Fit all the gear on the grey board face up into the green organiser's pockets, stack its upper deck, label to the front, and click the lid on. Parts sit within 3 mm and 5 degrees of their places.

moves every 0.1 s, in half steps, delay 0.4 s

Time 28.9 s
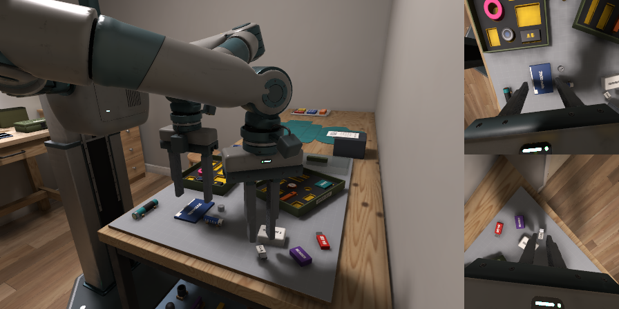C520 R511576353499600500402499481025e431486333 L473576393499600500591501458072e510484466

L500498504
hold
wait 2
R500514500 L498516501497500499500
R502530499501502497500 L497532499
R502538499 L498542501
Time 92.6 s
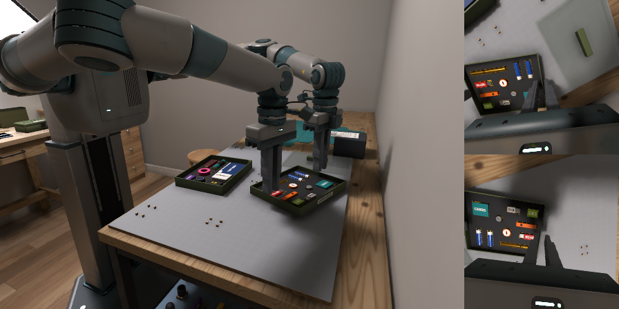C520 R522576397500600500424500435016e452485353 L563576431500600500577500564015e528492508

R501508502 L500508500
R504516502 L501516497500498500500
R504520502 L501520497
R503518501 L501516497
R500512500 L500510500
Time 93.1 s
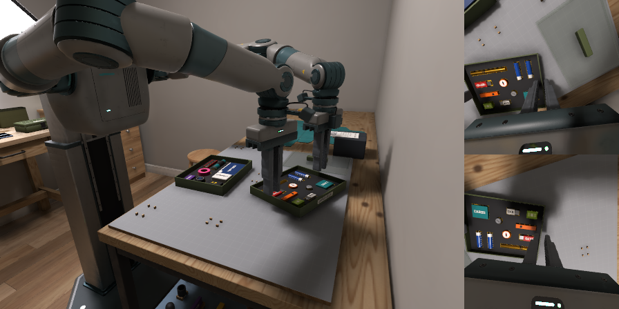C520 R522576396500600500423500436016e452483353 L563576431500600500577500564015e528492508

L498504501
hold
R498500501500498500484 L497500502500500500484
hold
R497498499500500500500 L498498501
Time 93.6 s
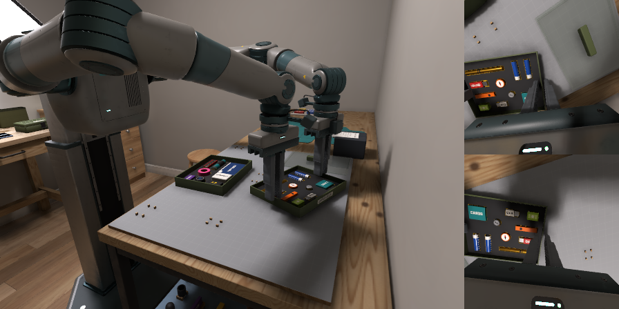C520 R523580397500600500423500436016e453486354 L564580431500600500576500565015e528494507

R498498501
R498496501 L497496499
R498484501 L497484499
R497470502 L497470499500500500500
R487456510500504500500 L491456501500504500500
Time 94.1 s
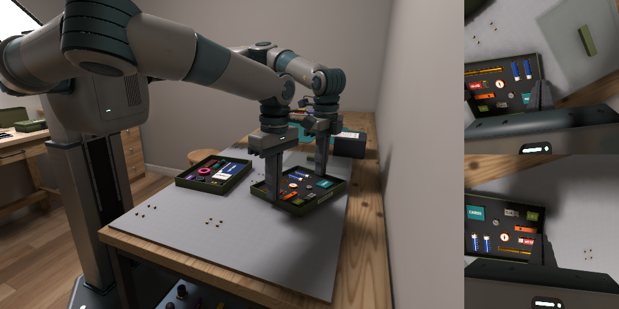C520 R523580397500600500424500435003e453486354 L564580431500600500576500565002e528495507

R474452518500510500500 L485452502500510500500
R459458532500518500500 L476458503500518500500
R444466543500524500500 L471466501500524500500
R430478554500530500500 L458476504500530500500
R420484565500534500500 L449484505500534500500
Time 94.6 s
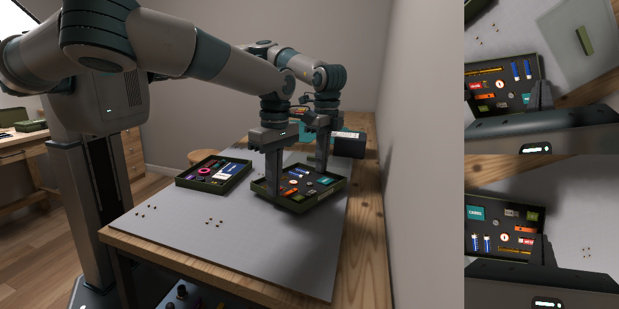C520 R523577397500600500423500436003e453484354 L564577431500600500577500564002e528492507

R414490571500538500500e495472503 L443490506501536502500e500488512
R413494573500538500500e501474509 L438492505501538502500
R415498572502538499500e504476514 L435496504501538502500
R415498572500538500500 L432498504501538502500
R419498575501538502500 L432498504501538502500
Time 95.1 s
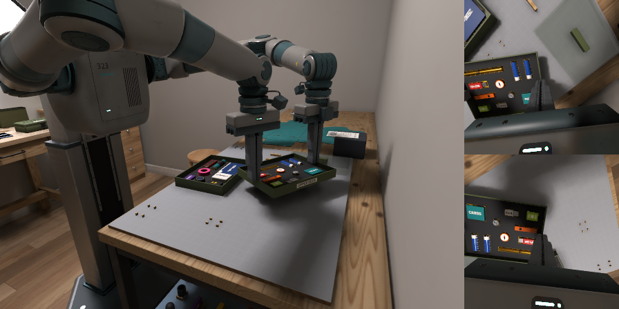C520 R510570407500600499412500453003e450477352 L557570431501600500588499547002e528488511

R422498575500538500500 L430496505501538502500
R424498576500536500500 L429496503501536502500
R426498575500536500500e526482543 L427496502501536502500
R428498574500538500500e529482548 L424496502503538501500
R431498575500538500500e530484554 L422496503503538501500
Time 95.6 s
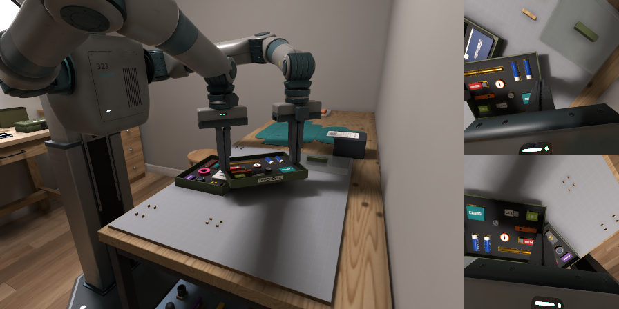C520 R490570423500600500402500483003e450470355 L543570432501600499598499518002e529485515

R432498574500538500500e532488558 L419498505503538501500
R434498573500536500500e533490562 L419498505501536502500
R444498569500536500500e531492563 L422496503501536502500
R451500562500534500500e528496558 L430498500503534501500
R465502550501528502500e522500548 L443500499503528501500
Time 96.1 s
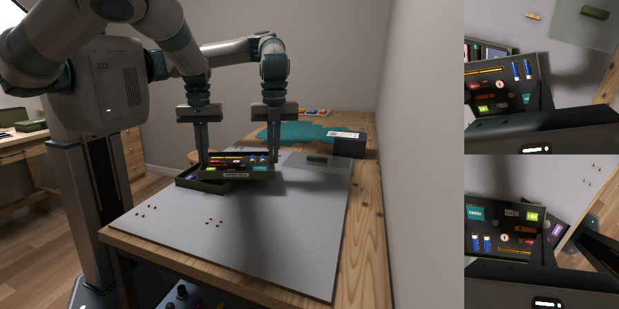C520 R474570439501600500401501513003e456466365 L527570432501600499599499487002e529484516

R475504536499520503500e518504538 L457502498503520501500
R485502521498512501500 L474502499501512502500
hold
hold
R498498501500500500500 L497496499
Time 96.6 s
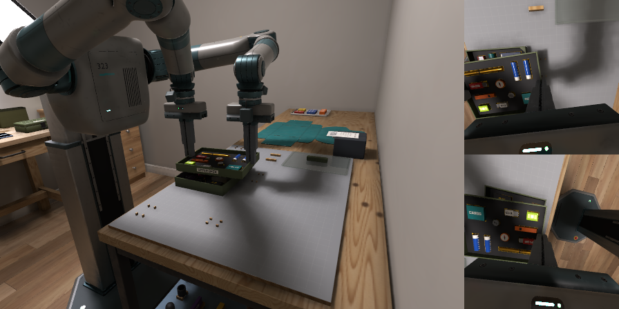C520 R462570454501600500408501540003e462463379 L511570433500600499592500461002e528484514

hold
hold
R497502499 L497502499
R497508499 L497506499
R497510499 L497508499
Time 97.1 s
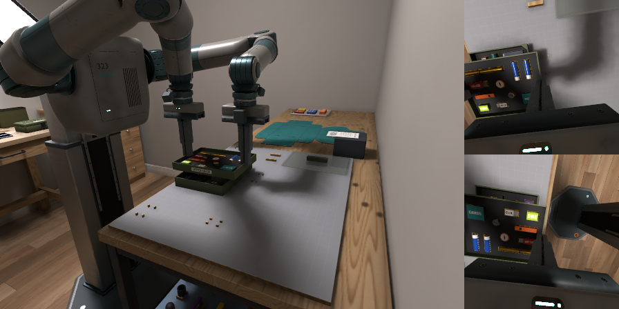C520 R460571457500600500411500545003e464463382 L508571433499600499589500455002e528484513

R498508501 L497506499
R498502501 L497500499
R498502501500500500510 L497500499502498499510
hold
L498498501
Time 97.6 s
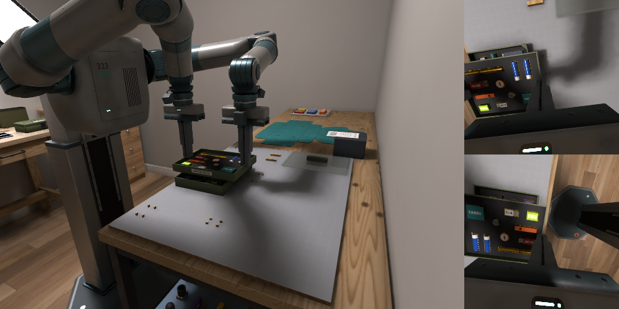C520 R460572457500600500411500545003e464465382 L508572432499600500589500455002e528485513

R497498499 L498498501500500500500
R497494499 L498494501
R497478499 L497478499
R496462498500498500503 L497462502500498500503
R496462493500488500500 L497462507499488498500
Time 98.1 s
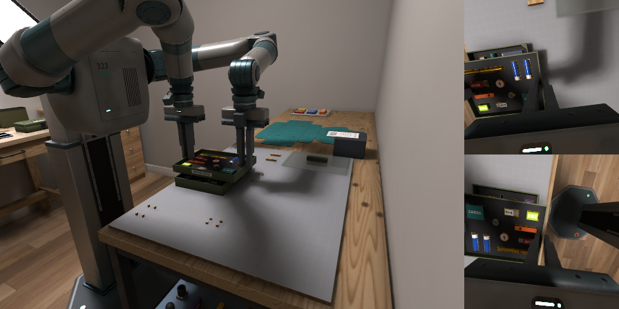C520 R460573457500600500411500545013e464465382 L508573432500600501590500456012e528485512

R493472485500476500500 L499474514501476497500
R495486473500464500500 L500486528502466499500
R497494460498458501500 L499492538502458499500
R500498453498456501500e477504451 L496496547500454500500e503490540
R502498450500454500500e473504448 L493498551500454500500
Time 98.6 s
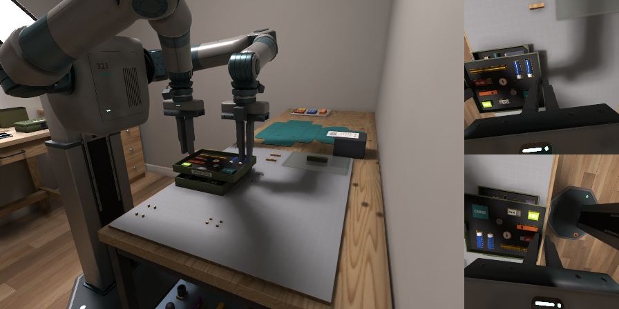C520 R460568456500600500410500543016e463462381 L508568433500600500591500458012e528482513

R507498449500454500500 L487498552500454500500
R510500452500454500500 L485498549500454500500
R514500454500454500500 L480498545500454500500
R518498456500454500500 L479498543500454500500
R519498458500454500500 L477498540502454499500
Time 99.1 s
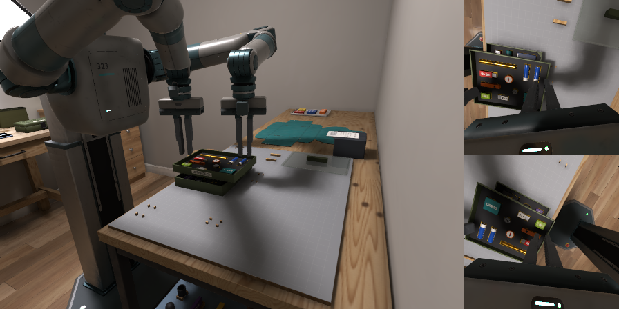C520 R460566448500600500401500512016e458462372 L507566441501600501599500489015e528480521

R519498463500454500500 L474498539502454499500
R520500464498454501500e481508469 L472498535500454500500
R523500465497454499500e483506475 L470498535500454500500e499492522
R527498467499454498500e484508477 L469498533500454500500
R528498469500452500500e484512474 L468498531500454500500
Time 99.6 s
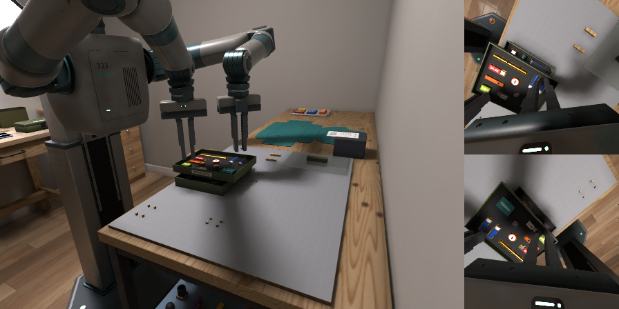C520 R464566438500600500402500479016e452464361 L504566451501600500598499522015e528479530

R530498472500454500500e488512479 L465498528500454500500
R531500474500454500500e492512486 L466500525500454500500
R531502479499454498500 L465502523500454500500
R531506481499454498500 L466506521500454500500
R525508487500454500500 L469510514501454502500
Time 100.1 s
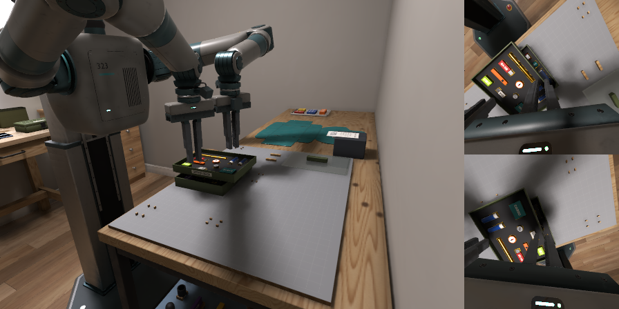C520 R470566430500600500419500442016e448466354 L497566459501600500581499558015e528477535

R520510490500460500500 L476510510501460502500
R510508494500474500500 L486508504500474500500
R503504498499488498500 L492502502500488500500
hold
hold
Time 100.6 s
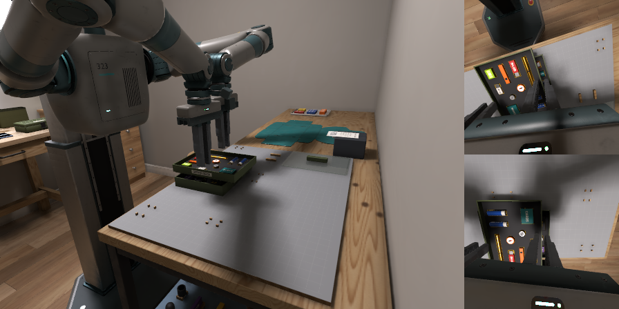C520 R478567425500600500445500417016e447469352 L490567464501600500555499584015e527477536

hold
hold
hold
hold
L497498499
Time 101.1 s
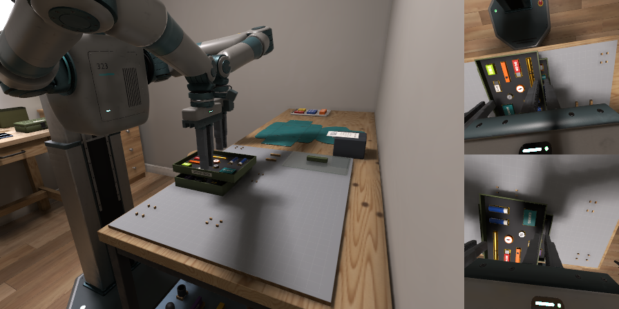C520 R479569424500600500455500411016e448471352 L488568465500600501544499590015e528478536

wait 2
R497506499 L499508498
R497514499 L501518497
R497518499 L502522499
R497516499 L500518500e502510496
R497510499502500499500 L498512501
R497506499 L497506499
R497502499
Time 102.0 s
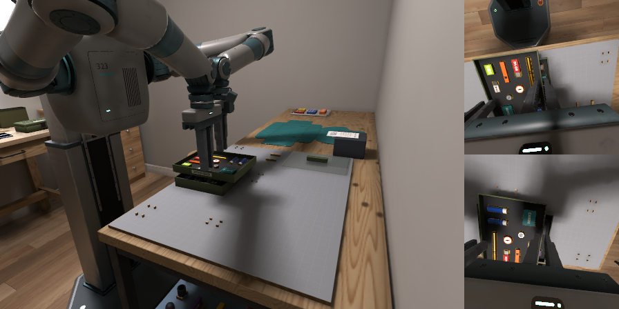C520 R479570424500600500455500411016e448472352 L488570465500600501544499590015e528479535

hold
R498498501500500500484 L498498501500502500484
hold
hold
hold
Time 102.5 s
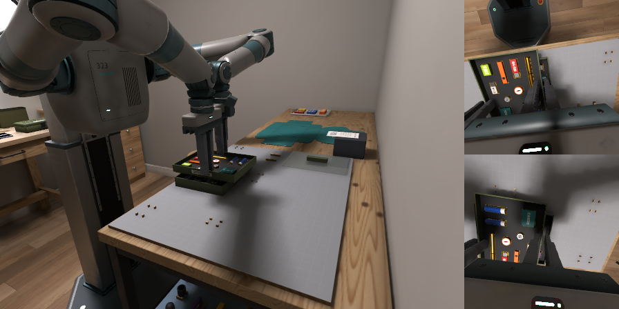C520 R479573424500600500455501411016e448474351 L489573464500600501545499590015e528481535

hold
R498490501 L497490499
R497484499 L497484499
R494480501500506500500 L499480498499504498500
R487482501500512500500 L502484496499512498500
R480488502500520500500 L508488493500520500500
R475494506500528500500 L513494490500528500500
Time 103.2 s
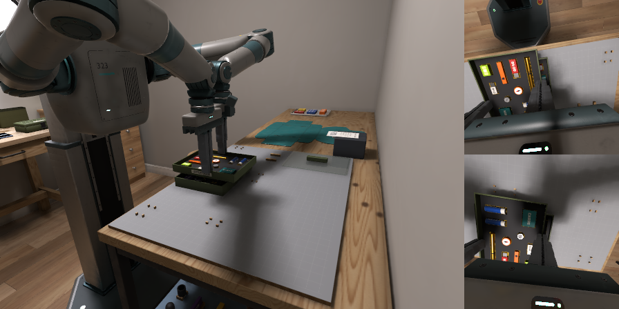C520 R479572424500600500455500411003e448474351 L489572465500600501545499589002e528481535

R469496507500536500500e497488502 L518496487500534500500
R467498508500540500500 L517496482500538500500
R465496512500542500500 L516496481500542500500e500498488
R465496512500542500500 L515496479500542500500e500496484
R466496514500542500500 L514498477500542500500
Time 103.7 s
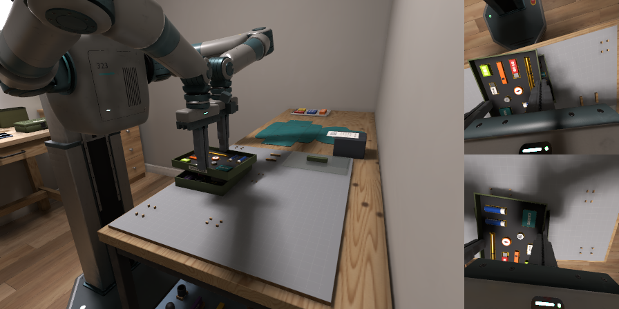C520 R476570424500600500443500418003e447471351 L491570463500600500557499582002e528479535

R467498515500542500500 L513498476500542500500
R469498519500542500500 L512498474500542500500
R470498520500542500500 L511496472500542500500
R472498519500542500500 L508496471500542500500
R473498521500542500500 L507498470500542500500
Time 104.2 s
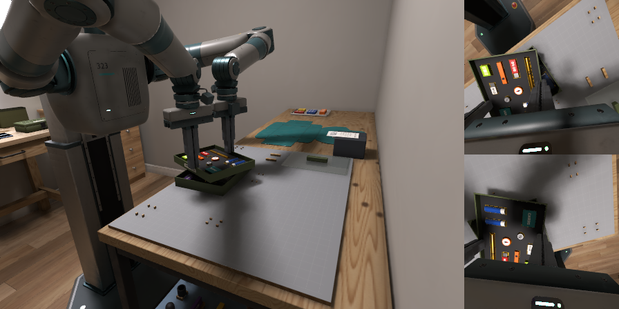C520 R468570427500600500419500441003e447469352 L495570459500600500581500559002e528479533

R476498522500542500500e511492519 L505498469500542500500
R477496523500542500500 L505498469500542500500e500498472
R480496524500542500500 L502496468499542498500
R482496525500542500500 L501496467501542497500
R483498526500542500500 L498496466502542499500
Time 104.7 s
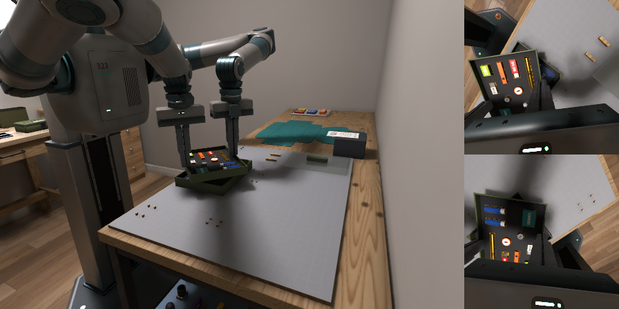C520 R462570431500600501404500472003e449468354 L498570452500600500596500528002e528480528

R485498525500542500500 L495498465500542500500
R488498526498542501500 L494498466500542500500
R489496528498542501500 L491496466500542500500
R492496526500540500500 L490496468502540499500
R494496525499538498500 L489496470502538499500
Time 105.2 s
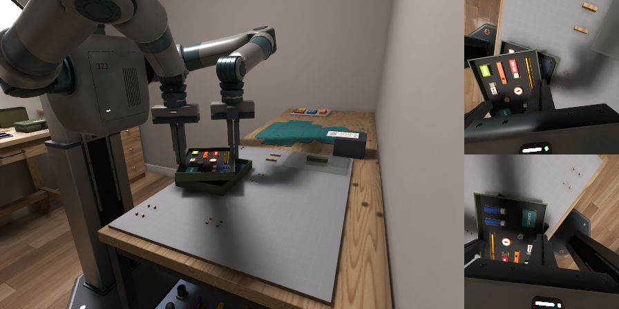C520 R458570437500600501400500505003e452467359 L499570445500600500600500495002e528480521

R495500519499532498500e513498522 L490500476502532499500
R498502515498524501500e512498521 L491502482500524500500
R499502510498514501500 L494502490500514500500
hold
hold
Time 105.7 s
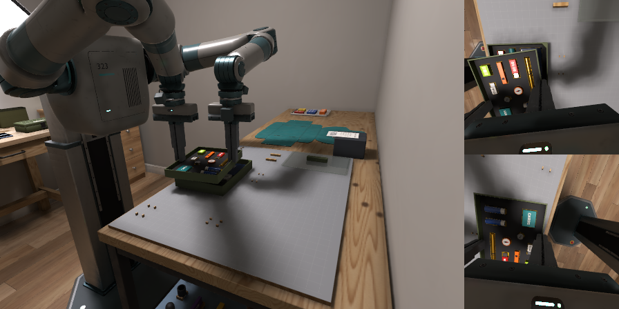C520 R456569443500600501407500537003e456467365 L498570437500600500593500463002e528481514

hold
R512498509 L513496511
R528500518 L526498519
R533502524 L534500526502500499500
R531502524 L531502524
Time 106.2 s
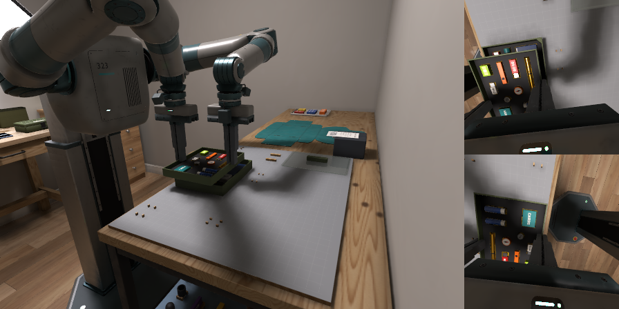C520 R456570445500600501410499544003e458467368 L497571435500600500590500456002e528482511

R521504515 L519504516
R509504506499502498500 L510504508
R501506502 L501506502
R499506498 L498506501e500500496
R497508499 L498508501
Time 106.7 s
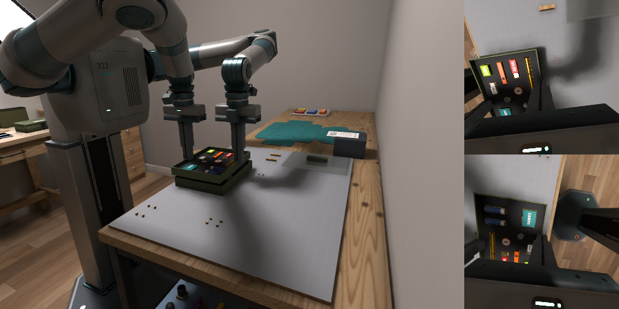C520 R462571448500600501410499544003e460468371 L503571439500600500590500455002e528483517

R497508499 L498508501
hold
hold
R497500499
hold
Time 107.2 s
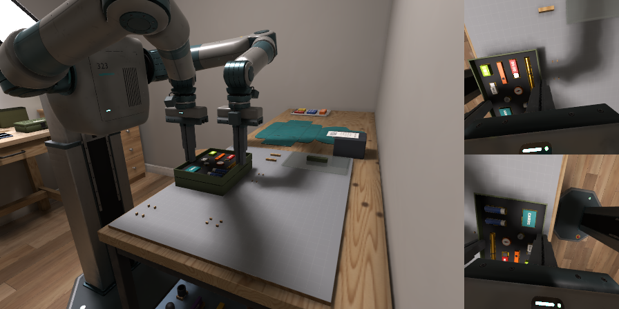C520 R463573449500600501410500544003e461470372 L504573440500600500590500456002e529483518

hold
R497500499500500500510 L498502501500500500510
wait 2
L497498499
R497488499 L497486499
R497470499 L497466499
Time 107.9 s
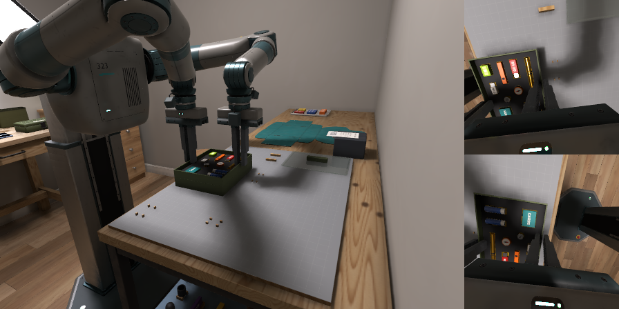C520 R463574449500600501410500544013e461470372 L504574440500600500590500456012e529484517

R499462494500506500500 L501460502500494500500
R500472484500516500500e482476483 L510472505502484499500
R501486462500528500500 L525488511502472499500
R502492438498536501500 L545498517500462500500
R504492418500542500500 L560500522500456500517
R505490404500544500500 L570498528499454498500
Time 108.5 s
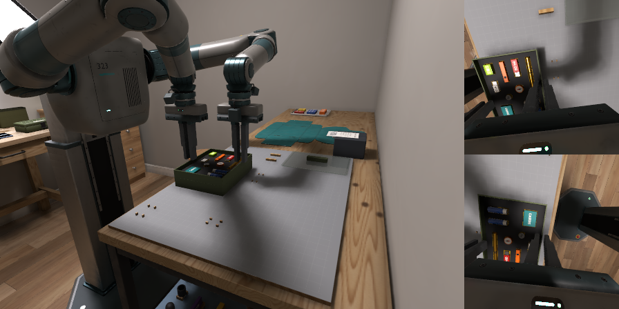C520 R463571449500600501411500545013e460468371 L504571440500600500590500456012e528482518

R503490397500544500500 L574498530499454498500
R503490393498542501500e423496416 L577496531499454498500e500500539
R504490395498542501500e420494422 L578498532500454500500
R506490394498544501500e419496428 L578496532500454500500
R506490394498544501500e419502432 L578498532500454500500
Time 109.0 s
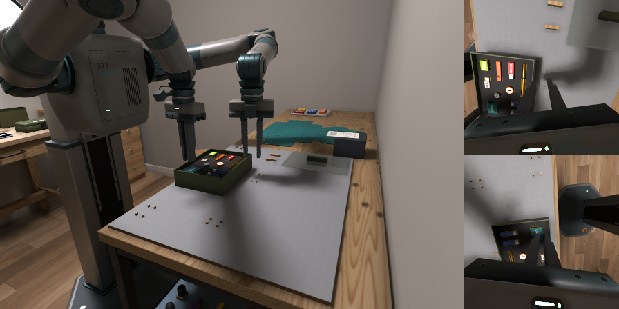C520 R464568437500600500424500565013e451465358 L513569443500600500598500480029e529482525

R506490394498544501500e420504436 L580498531501454497500
R505490396497542499500e424508443 L580498531501454497500
R504490402497542499500e430506454 L578498532501454497500
R503490416499542498500e439504465 L578496532499454498500
R502494433498540501500 L578498532500454500500
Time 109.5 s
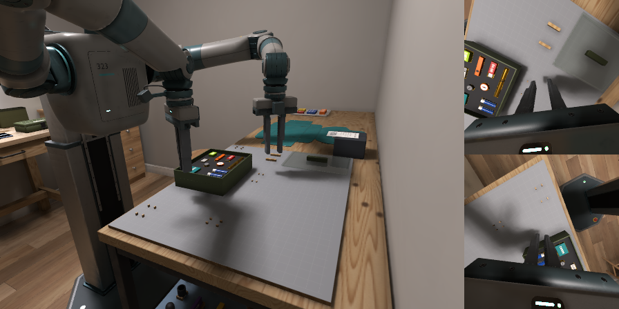C520 R466565410499600501454499589013e432465340 L533569451499600500598501520029e528482534

R500494458498532501500 L578498532500454500500
R501496478498518501500 L579500534501454497500
L578506532501456497500
R498498501499502498500 L572516531499456498500
L562528526499456498500
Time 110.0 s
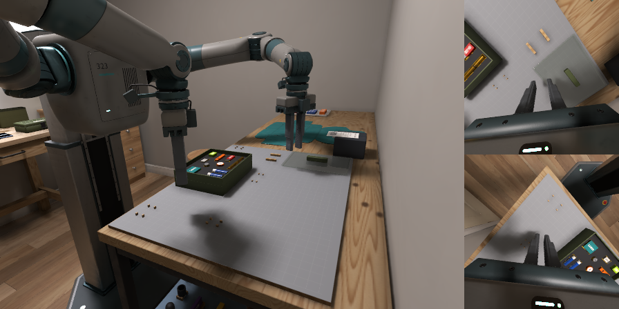C520 R468564389500600501486499599013e416466329 L551568458500600500584500554029e528483539

L547540520499456498500
L532538514501466497500
hold
hold
L498498501500498500500
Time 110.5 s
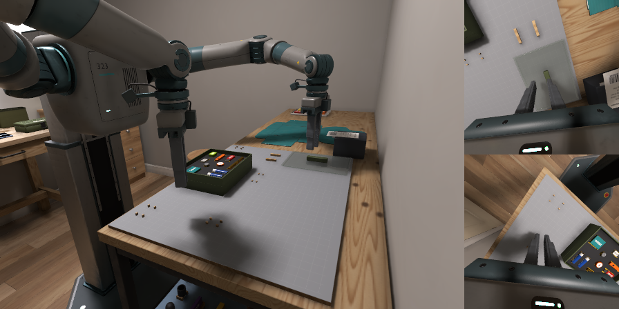C520 R468564387499600500495500600013e415466328 L567571465500600500562500578029e529486539

hold
L497498499500500500500
L497506499
L498522501500500500500
L499532503
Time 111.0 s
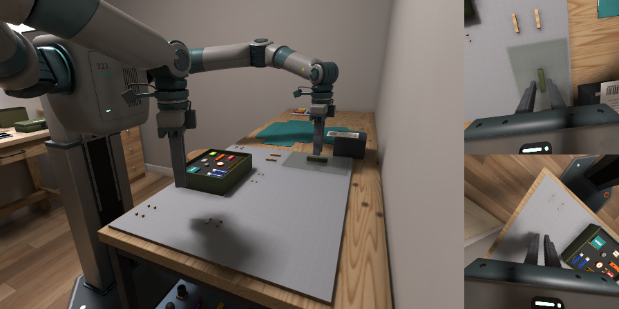C520 R468564387500600500494500600013e415465328 L573577467500600500547500589029e529489538

L499534503
L498526501
L497518499
L497508499
L498502501
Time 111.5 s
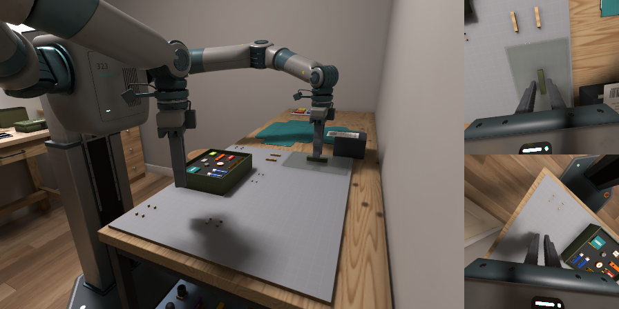C520 R468563387500600500494500600013e415465328 L573580467500600500546500589029e529491538

hold
L498498501500500500470
hold
hold
hold
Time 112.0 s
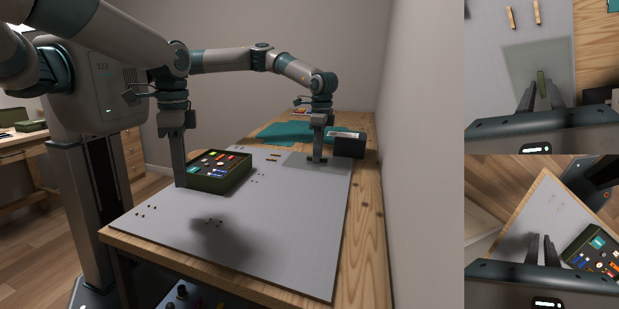C520 R468564387500600500494500600013e415465328 L573584467500600500546500589030e529494537

L498494501
L498468501e498478497
L498442501e497466499
L497432499
L493442500
L487448498500510500500
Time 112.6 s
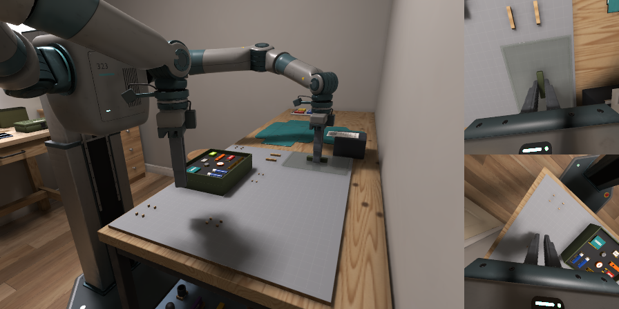C520 R468564387500600500494500600013e415466328 L573584467500600500546500589015e529494537

L475448494500522500500
L451460488500534500500
L427476483500542500500
L409490480500546500500
L399496477500546500500
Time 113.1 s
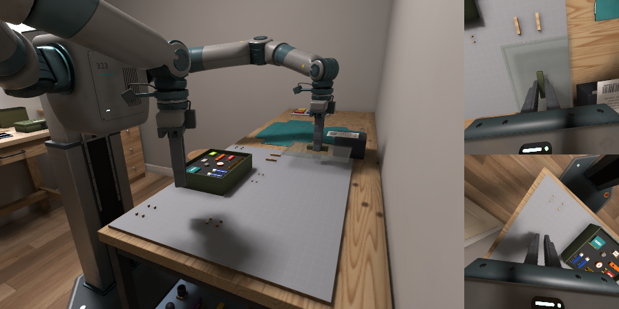C520 R468563387500600500494500600013e415465328 L572572467500600500547500588015e529487539

L394498475501546502500
L394496475501546502500
L394496475499546503500e501492486
L394496475499546503500e500490481
L394498475501546502500
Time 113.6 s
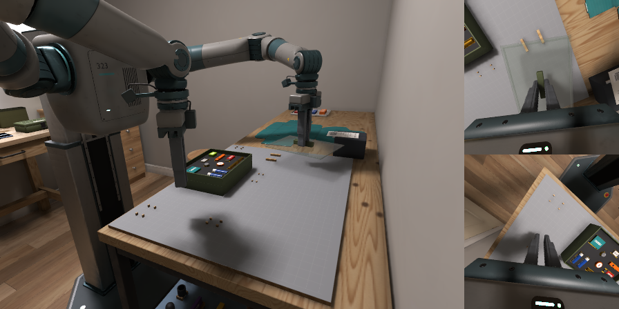C520 R468563387500600500494500600013e415465328 L557567463501600500573499569015e528483542

L393498474501546502500
L393498474501546502500
L394498475498544501500
L392498476498544501500
L392498476499546503500e500494446
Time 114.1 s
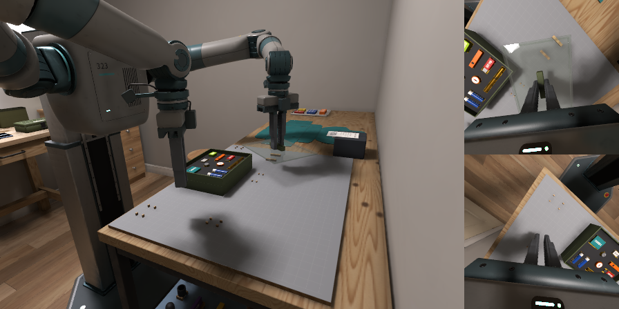C520 R468564387500600500494500600013e415466328 L533567457501600500593499538015e528480540

L394498475501546502500
L396498474501546502500
L399500477500546500500
L406500480500546500500
L425502484501544502500
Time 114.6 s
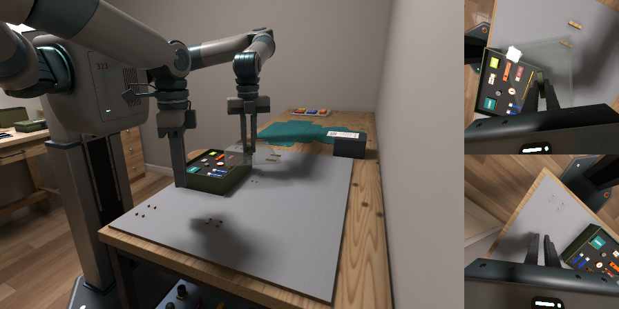C520 R468563387500600500494500600013e415465328 L511567451501600500600499506015e528479531

L444502489499538503500
L469502495499526503500
L486500499
hold
hold
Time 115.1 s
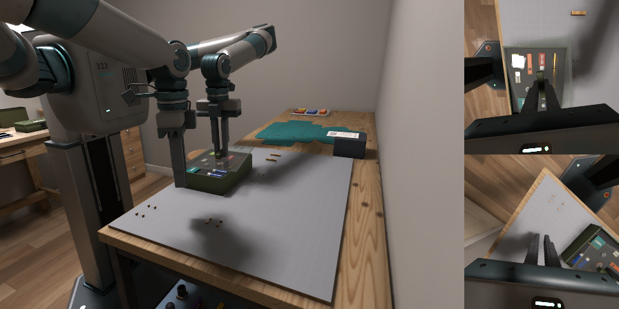C520 R468564387500600500494500600013e415465328 L487568445501600501594499466015e528479516

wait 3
L499498503
hold
hold
L499500503499500498500
L500504504
L499508505
L498510504
